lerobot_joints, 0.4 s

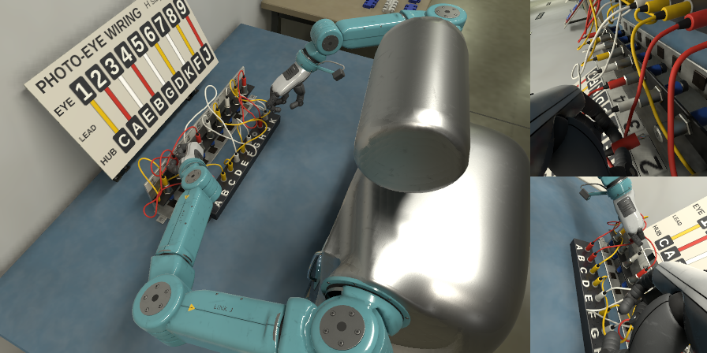R joints 121 90 -118 125 97 -51 -13, 389 -319 193, 1 0 -100, 70 72 1, 14, tips 18 27 107, 17 67 108, 6 44 74. L joints 72 14 -88 87 5 -38 2, 604 -68 145, 88 3 -48, -7 100 -6, 1, tips 18 -35 106, 19 -57 108, 7 -45 62. Torso joints 350. Base. Camera 101 389 909, 27 -54 -80, -90 -44 0
{"right_j1.pos": 120.9, "right_j2.pos": 90.1, "right_j3.pos": -117.9, "right_j4.pos": 125.5, "right_j5.pos": 96.5, "right_j6.pos": -51.4, "right_j7.pos": -13.5, "right_grip.pos": 15, "right_thumb_x.pos": 17.6, "right_thumb_y.pos": 26.6, "right_thumb_z.pos": 106.6, "right_index_x.pos": 17.5, "right_index_y.pos": 67.4, "right_index_z.pos": 107.7, "right_middle_x.pos": 6.1, "right_middle_y.pos": 43.7, "right_middle_z.pos": 74.2, "left_j1.pos": 72.2, "left_j2.pos": 14.5, "left_j3.pos": -88.3, "left_j4.pos": 87.3, "left_j5.pos": 4.7, "left_j6.pos": -38.0, "left_j7.pos": 2.2, "left_grip.pos": 1, "left_thumb_x.pos": 18.2, "left_thumb_y.pos": -34.6, "left_thumb_z.pos": 106.0, "left_index_x.pos": 18.6, "left_index_y.pos": -56.6, "left_index_z.pos": 107.9, "left_middle_x.pos": 6.5, "left_middle_y.pos": -44.9, "left_middle_z.pos": 62.4, "t1.pos": 350.0, "forward.pos": 0.0, "left.pos": 0.0, "turn_left.pos": 0.0}

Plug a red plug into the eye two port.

{"right_j1.pos": 120.9, "right_j2.pos": 90.1, "right_j3.pos": -117.9, "right_j4.pos": 125.4, "right_j5.pos": 96.5, "right_j6.pos": -51.4, "right_j7.pos": -13.5, "right_grip.pos": 15, "right_thumb_x.pos": 17.5, "right_thumb_y.pos": 27.0, "right_thumb_z.pos": 106.6, "right_index_x.pos": 17.6, "right_index_y.pos": 66.8, "right_index_z.pos": 107.6, "right_middle_x.pos": 6.0, "right_middle_y.pos": 43.7, "right_middle_z.pos": 74.3, "left_j1.pos": 72.3, "left_j2.pos": 14.4, "left_j3.pos": -88.3, "left_j4.pos": 86.7, "left_j5.pos": 5.0, "left_j6.pos": -37.5, "left_j7.pos": 2.0, "left_grip.pos": 0, "left_thumb_x.pos": 19.2, "left_thumb_y.pos": -44.6, "left_thumb_z.pos": 101.0, "left_index_x.pos": 20.6, "left_index_y.pos": -45.6, "left_index_z.pos": 101.9, "left_middle_x.pos": 6.5, "left_middle_y.pos": -45.7, "left_middle_z.pos": 62.2, "t1.pos": 350.0, "forward.pos": -0.1, "left.pos": -0.1, "turn_left.pos": 0.0}
